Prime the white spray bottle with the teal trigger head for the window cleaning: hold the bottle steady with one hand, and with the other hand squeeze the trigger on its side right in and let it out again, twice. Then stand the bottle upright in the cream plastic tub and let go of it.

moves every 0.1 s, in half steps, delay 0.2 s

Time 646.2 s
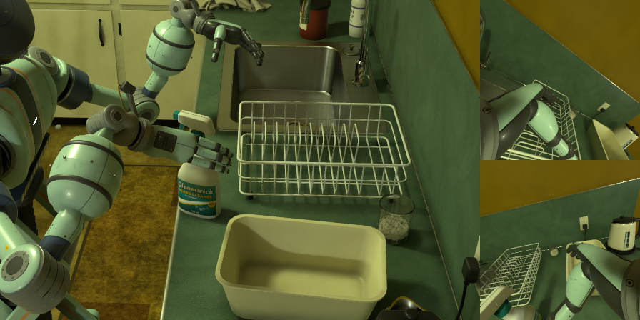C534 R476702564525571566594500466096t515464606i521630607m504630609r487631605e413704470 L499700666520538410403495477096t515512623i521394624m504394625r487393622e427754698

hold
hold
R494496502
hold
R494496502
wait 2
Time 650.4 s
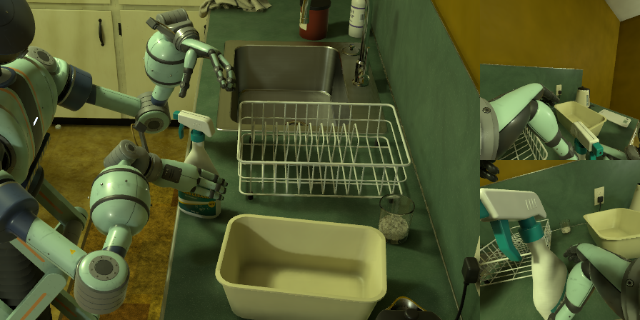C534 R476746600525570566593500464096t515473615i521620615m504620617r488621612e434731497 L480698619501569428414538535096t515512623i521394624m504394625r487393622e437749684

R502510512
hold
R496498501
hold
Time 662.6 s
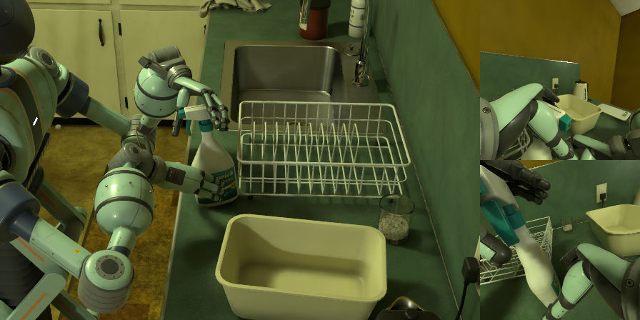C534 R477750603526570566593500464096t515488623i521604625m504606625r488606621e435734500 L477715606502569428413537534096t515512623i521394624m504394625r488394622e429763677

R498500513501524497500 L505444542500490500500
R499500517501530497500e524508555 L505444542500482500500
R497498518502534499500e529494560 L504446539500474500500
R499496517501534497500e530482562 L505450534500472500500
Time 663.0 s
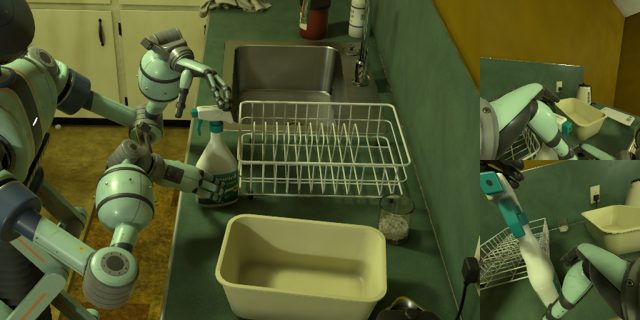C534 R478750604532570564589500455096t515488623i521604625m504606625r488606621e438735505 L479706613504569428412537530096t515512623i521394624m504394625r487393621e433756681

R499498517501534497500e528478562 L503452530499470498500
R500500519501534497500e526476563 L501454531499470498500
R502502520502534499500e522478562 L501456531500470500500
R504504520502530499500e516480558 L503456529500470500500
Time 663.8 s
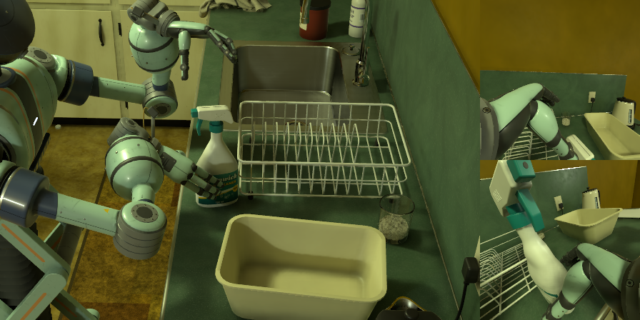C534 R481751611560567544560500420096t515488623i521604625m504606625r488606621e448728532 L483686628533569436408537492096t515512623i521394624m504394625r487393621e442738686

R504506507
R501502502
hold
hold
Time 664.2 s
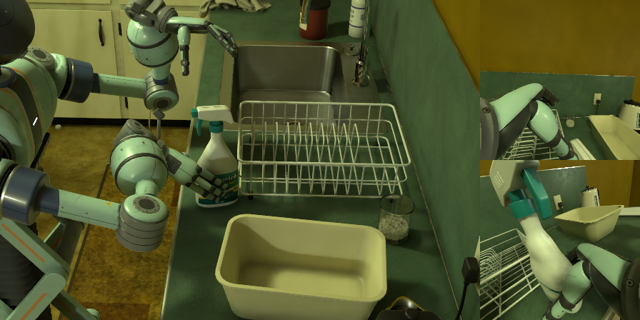C534 R483754613561566544558500419096t515488623i521604625m504606625r488606621e449726534 L483685629536569437408537488096t515512623i521394624m504394625r487393621e442735688

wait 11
R496498501
hold
hold
hold
hold
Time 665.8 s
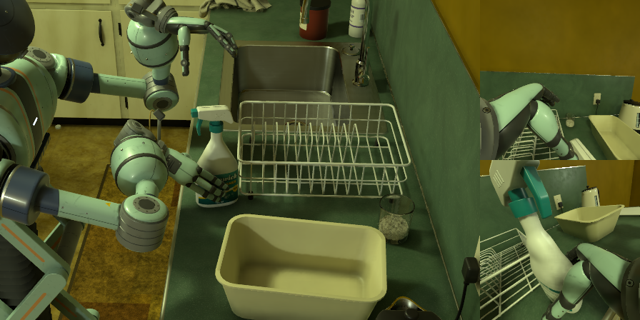C534 R483754613561567544559500419096t515488623i521604625m504606625r488606621e449726534 L483685629536569437408537488096t515512623i521394624m504394625r487393621e442735688

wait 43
R504498499t500507501i500499500m500498500r500498500e501492491
R511496496t500510502i500495501m500494501r500495500e503484489
Rt500512501i500493500m500491500r500491500e501488491
R501498497t500511500i500493499m500489500r500490500
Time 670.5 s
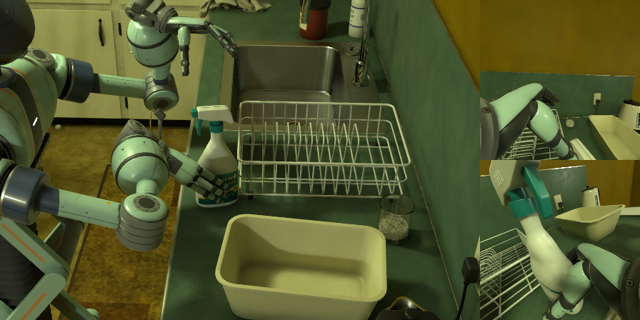C534 R484754613561566544559500419096t515491624i521602625m504605625r488605621e449725534 L483685629536569437408537488096t515512623i521394624m504394625r487393621e442735688

Rt500511500i500495499m500489500r500489500
Rt500511500i500494499m500489500r500489500
R496498501t500511500i500492500m500489500r500489500
Rt500512500i500490500m500489500r500489500
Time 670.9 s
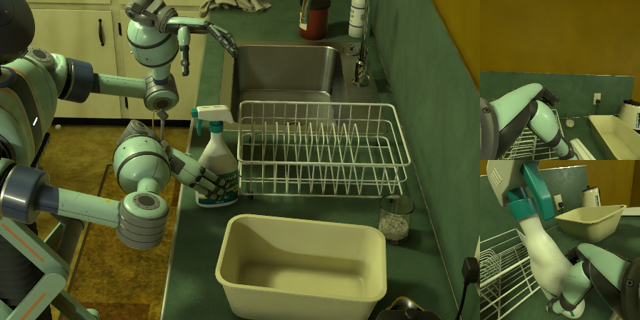C534 R485754613561567544559500419072t515505624i521593626m504592625r488593621e449723533 L483685629536569437408537488096t515512623i521394624m504394625r487393621e442735688

Rt500507500i500489500m500489500r500489500
Rt500498500i500501500m500489500r500489500
Rt501514498i500493500m500497499r500499500
Rt502532493i500484498m500494498
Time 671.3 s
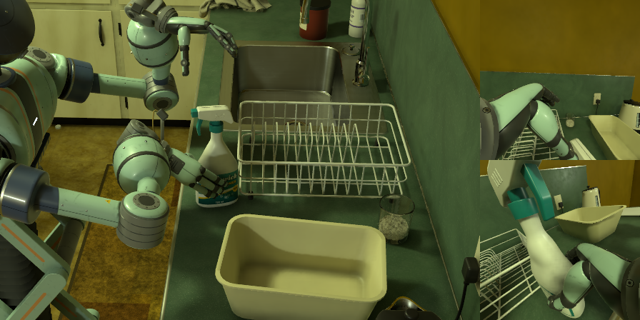C534 R485753613561567543558500419056t515512625i521585626m504582626r488579621e449723533 L483685629536569437408537488096t515512623i521394624m504394625r487393621e442735688

Rt504545487i499476497m500491497
Rm501489497
Rt504542487i499473496m501484497r500498500
hold
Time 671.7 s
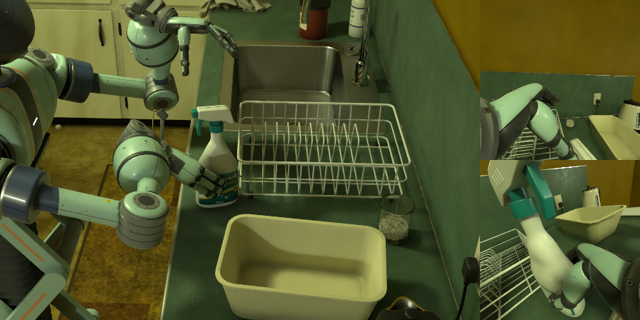C534 R485753613561567544559500419054t515515624i521585625m504582625r488579621e449723533 L483685629536569437408537488096t515512623i521394624m504394625r487393621e442735688

Ri500472495
Rm500484496r500494499
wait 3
R496492489e502482485
R496486474e503462470
R494476456500500500500e502440453
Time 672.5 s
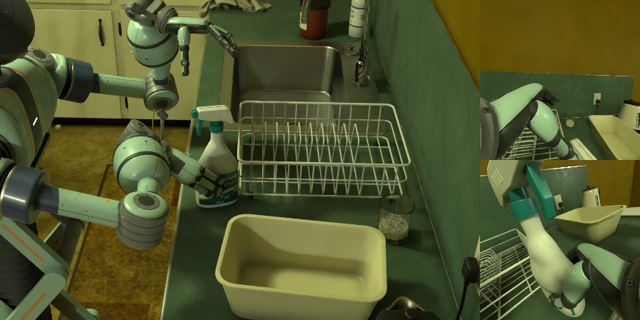C534 R485753613561567544559500419053t515515624i521585625m504582625r487577621e449723533 L483685629536569437408537488096t515512623i521394624m504394625r487393621e442735688

R493466445e498432446 L497494497
R502458441e491424440 L502484485500496500500e504488501
R514460443t506543486i499475496e488422443 L510474472500492500500e511466503
R532466454e486424454 L522462455500486500500e523452480
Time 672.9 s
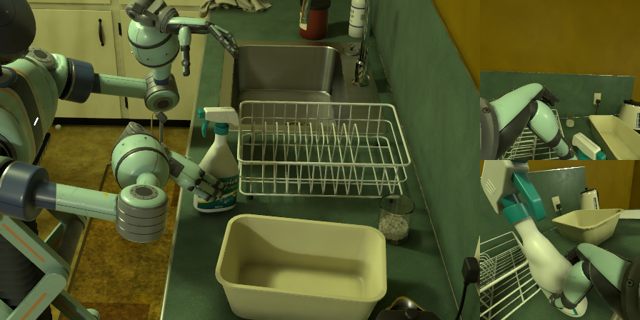C534 R485750604560567543559500419052t513515624i521583625m503581625r487577621e450712525 L484685629536569437408537488096t515512623i521394624m504394625r487393621e442735688

R545476463e485446465 L532456442499480498500
R556476470e487474466 L537468430499478498500
R556480472e490494476 L539492425500476500500
R557478474e492496482 L538516427500478500500
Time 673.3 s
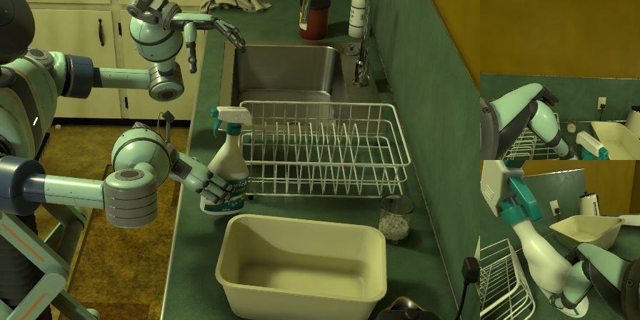C534 R492744595560567544559500419052t513515624i520583625m503581625r487577621e447696516 L489678620542569441410537479096t515512623i521394624m504394625r487393621e447724684

R554480477 L532536435499480498500
R542480480 L524538450499484498500
R527484487t507543486 L514528464499488498500e500512487
R512488492 L505512482e499502498
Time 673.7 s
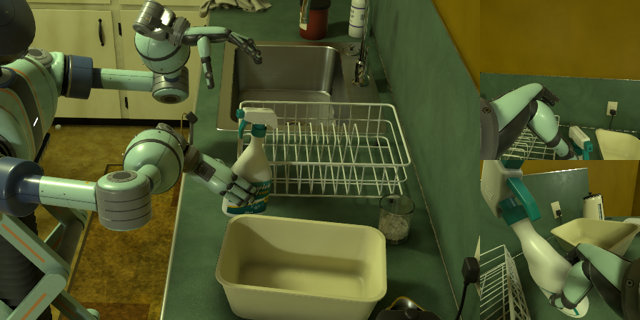C534 R505741589560567543559500419052t513515624i520583625m503581625r487577621e445694510 L499681605551569449414537465096t515512623i521394624m504394625r487393621e451721671

Le499502503
L494498500
hold
hold
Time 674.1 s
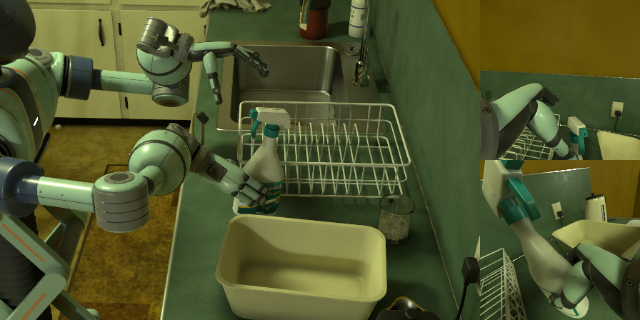C534 R510740587560567544559500419052t514515624i520583625m503581625r487577621e444693509 L502685600554569452416538460096t515512623i521394624m504394625r487393621e452721669

hold
hold
L492496500
hold
hold
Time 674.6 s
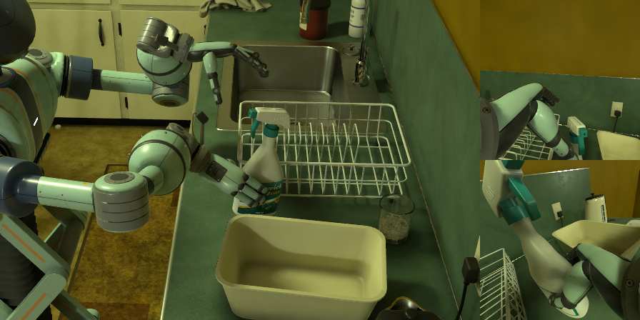C534 R510740587560567543559500419052t514515624i520583625m503581625r487577621e444693509 L502685600554569452416538460096t515512623i521394624m504394625r487393621e452721669

hold
R494502502503498495500 L496506501
R494512502505496490500 L497516505
R492524500506494486500 L500528506500502500500
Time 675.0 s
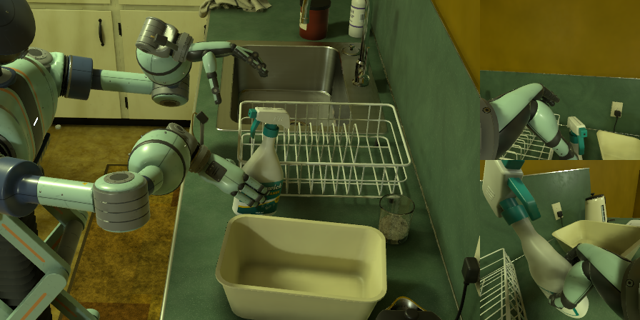C534 R510740587560567544559500419052t514515624i520583625m503581625r487577621e444693509 L502685600554569452416538460096t515512623i521394624m504394625r487393621e452721669

R492528502507492481500 L500536508
R491530505507492483500 L501540510500502500500
R490528503506494486500 L501538510500502500500
R492522502503496491500 L500530508500502500500
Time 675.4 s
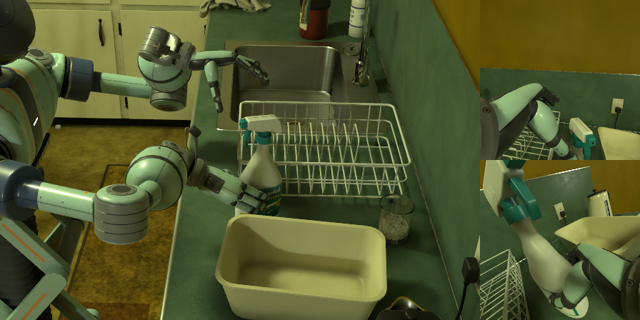C534 R510746588565558550563497422052t514515624i520583625m503581625r487577621e444699507 L503692602553569451416538461096t515512623i521394624m504394625r487393621e450726672

R494516500503498495500 L500520506500502500500
R496512499501500497500e505510509 L497510503
R495510497e506500513 Le497506503
Re505500509
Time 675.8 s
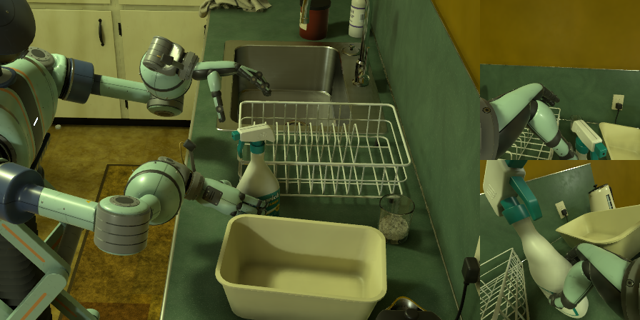C534 R510751588566553553564495424052t514515624i520583625m503581625r487577621e444705506 L504699604553569451415537462096t515512623i521394624m504394625r487393621e448732675

R494498500
hold
hold
R496500501t504533492i501481498m501489498r500497500e507484515
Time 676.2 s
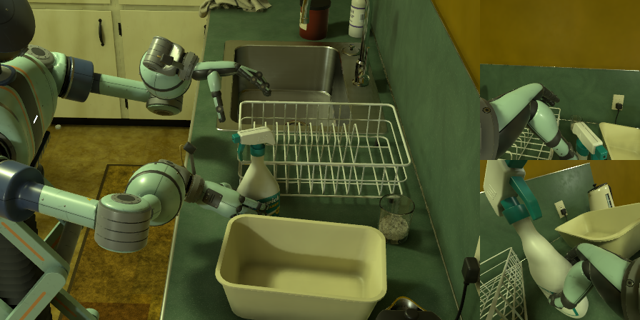C534 R510753588567553552564495423052t515515624i520583625m503581625r487577621e444704507 L504699604553569450415537462096t515512623i521394624m504394625r487393621e447732676

Rt501512499i500493500m500496500r500499500e505480517
Rt499500500i499500500m500501500r500501500
Rt501500500i499501500
Rt499500500m500501500r500501500
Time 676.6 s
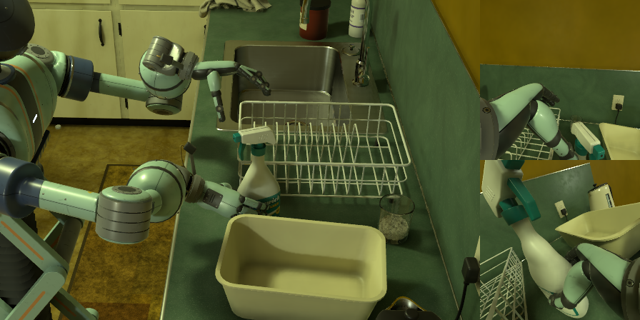C534 R510753588567552553564495423054t515514625i520584626m503582626r487577621e445700509 L503699604553569450415538462096t515512623i521394624m504394625r487393621e447732676

Rt500500499i500501500m500501500r500501500
Rt500498500i500503500m500503500r500503500
Rt500494500i501507500m500506500r500508500
Rt500489500i501509500m501509500r500510500
Rt500489500i501510500m501510500r500512500
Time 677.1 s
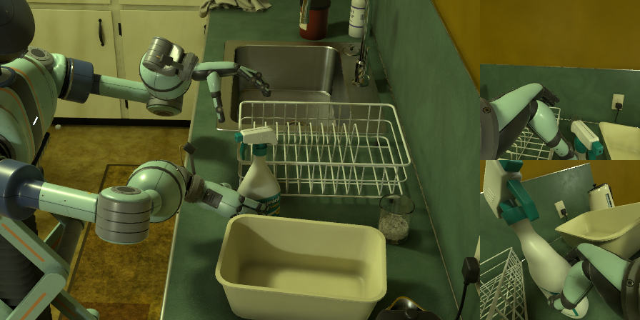C534 R510753588567553553564495423058t515512624i519586626m503584625r487579621e445701509 L503699604553569450415537462096t515512623i521394624m504394625r487393621e447732676

Rt500491500i501509500m501510500r500511500
Ri501505500m500506500
Ri501501500m500502500
Ri500498500m500498500
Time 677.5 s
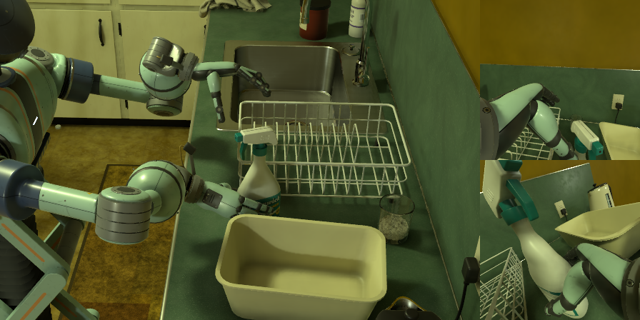C534 R510753588567553552564495423082t515500624i520599626m504595626r487593621e445701509 L503699604553569450415537462096t515512623i521394624m504394625r487393621e447732676

R496498499500502500500i500498500
R498498501499506503500i500498500
R499498503498510507500i500498500
R501498502497518511500i500497500
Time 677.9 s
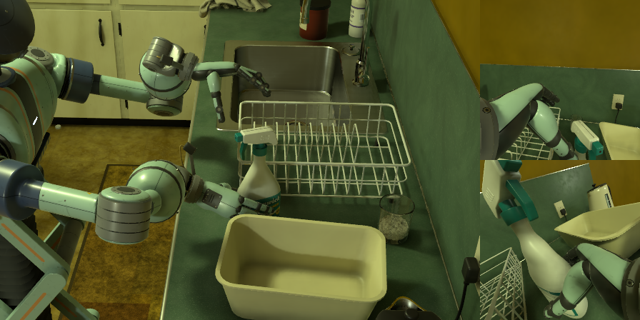C534 R509753588567553552563495423084t515498624i521598626m504596626r487596621e445701509 L503699604553569450415537462096t515512623i521394624m504394625r487393621e447732676

R501498504496524514500
R499498504494526514500
R499498504494526514500
R501498502495520512500
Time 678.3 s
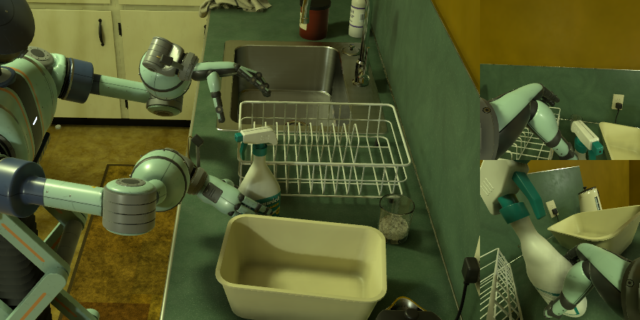C534 R510753588569560541552498415082t515498624i521595626m504595626r487596621e447700514 L503699604553569451415537462096t515512623i521394624m504394625r487393621e447732676

R498498501499514509500
R498498501499508504500
hold
hold
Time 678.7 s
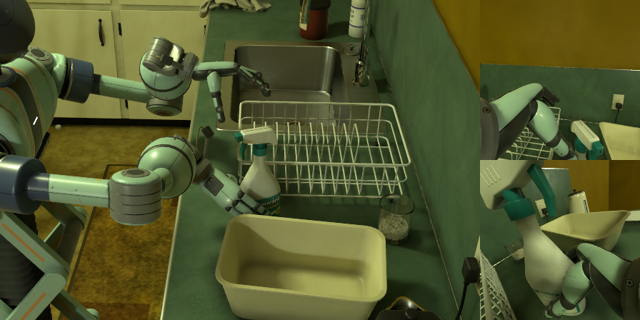C534 R511753588569566530540500408082t515498624i521595626m504595626r487596621e449700521 L503699604553569450415537462096t515512623i521394624m504394625r487393621e447732676

hold
Rt500503500i500498500m500497500r500496500 L498506492
Rt500506500i500495500m500494500r500492500 L500514485
Rt500509500i500491500m500491500r500489500 L503526476
Rt500511500i500490500m500489500r500489500 L506534471498502501500
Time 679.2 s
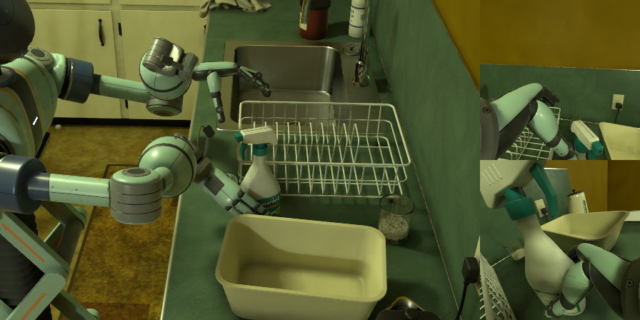C534 R511753588569566530540500408081t515498625i521594626m504595626r487595621e449700522 L503699603553569450415538462096t515512623i521394624m504394625r487393621e447733675

Rt500511500i500490500m500489500r500489500 L507536470
Rt500510500i500490500m500489500r500489500 L510532472
Rt500498500i500490500m500495500r500495500 L509526476
Ri500495500r500496500 L511522482e494510494
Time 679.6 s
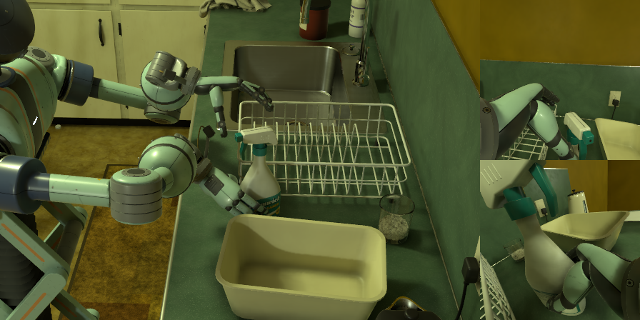C534 R511753588569566530540500408058t515509625i521583626m504583626r487582621e449700522 L505706598552569449415537463096t515512623i521394624m504394625r487393621e446737672

Rt501508499i500497499m500497499r501499500 L510520484e494508495
Rt502528496i500489498m500493498r501497500 L510516486e496508493
Rt503542490i499481496m500489497r501495499 L508520485e497510490
Rt503543488i499478495m500487496r500494499 L508516487
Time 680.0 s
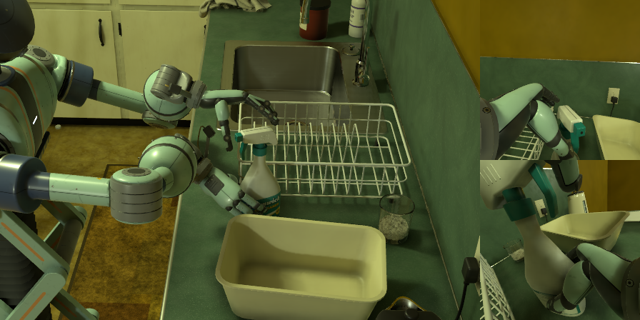C534 R511753588569566530540500408054t515508625i521577626m504578626r487576621e449699522 L508712593552569450415537463096t515512623i521394624m504394625r487393621e445739671

Rt504544487i499475494m500484496r500493499 L506510492
hold
hold
Rm501485496
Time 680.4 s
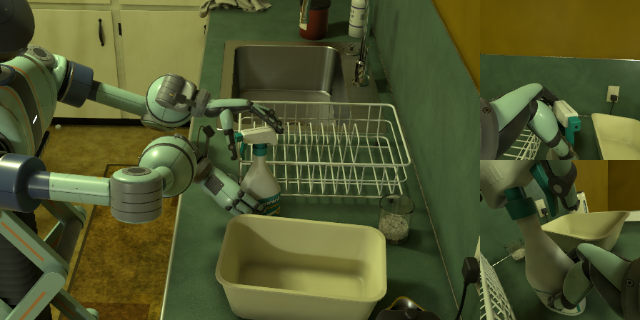C534 R511753588569566530540500408050t515512624i521577625m504577625r487576621e449699522 L511715591552569449415537463096t515512623i521394624m504394625r487393621e445741669

Rt503542488i500477494
Rt502540489i500478495m501486496
Rt502538490i499479495m500487496
Rt502536491i499480496m500487497r500495499
Rt502535491i499481496m500488497 L498496501
Rt502535492
L497498499
hold
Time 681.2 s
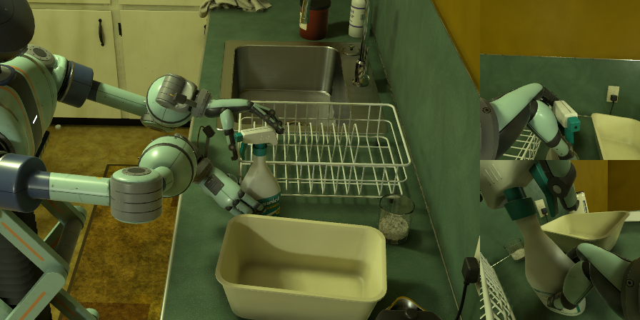C534 R511753588569566530540500408050t515512625i521577625m504577625r487575621e449699522 L511715591552569449415537463096t515512623i521394624m504394625r487393621e445741669

Lt500497501i500503501m500503500r500504500
Lt500494501i500507501m500507500r500507500
Lt500490501i500510501m500510500r500510500
Rt501536491 Lt500489500i500510500m500511500r500510500
Lt500489500i500510500m500511500r500511500
Lt500492501i500504501m500501500r500504500
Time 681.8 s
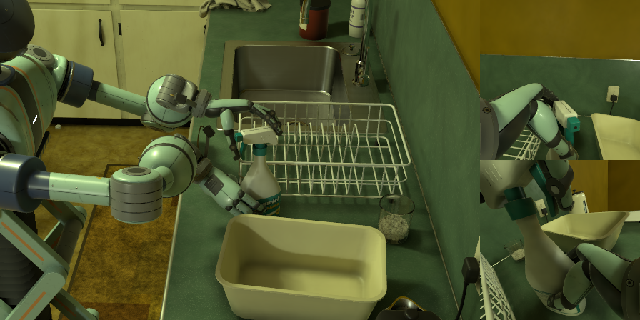C534 R511753588569566530540499408050t515512625i521577625m504577625r487575621e449699522 L511715591552569449415537463090t515506624i521401625m504400625r487400622e445741669

Rt501538491i500479496m501487497 Lt500475502i500513502m500505500
Lt501458498i499522501m500510500
Lt502454496i499526501m500512500
Lt504459494i499528499m500515499r500501500
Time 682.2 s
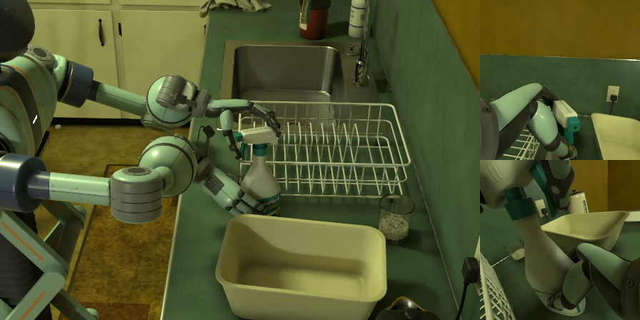C534 R511753588569566529540500408050t515512625i521577625m504577625r487575621e449699522 L511715591552569449415537463083t515502624i521404625m504405625r487409622e445741669

Rt501536491i499481496m500488497 L494496500500500500500t506464493i499529498m500516498r500503500
Lt507464493
Li499528499m500514499
Lt503480499i499513501m500507500r500499500
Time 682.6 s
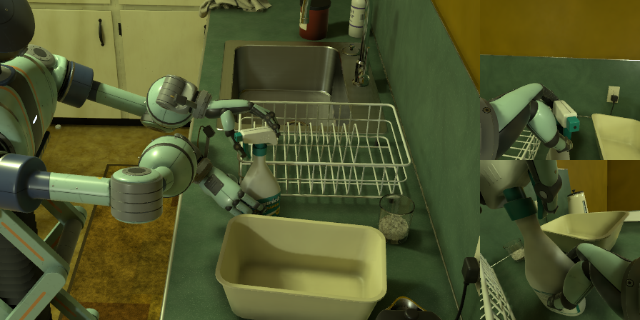C534 R511753588569567529540500408050t515511625i521577626m504577625r487575621e449699522 L511716591553569450415538462070t512493625i521407626m504407625r487409622e445741669

Lt500499500i500499500m500499500
Lt500500501i500499500r500498500
Lt500499500m500499500r500498500
Lt498495501i500501501r500498500
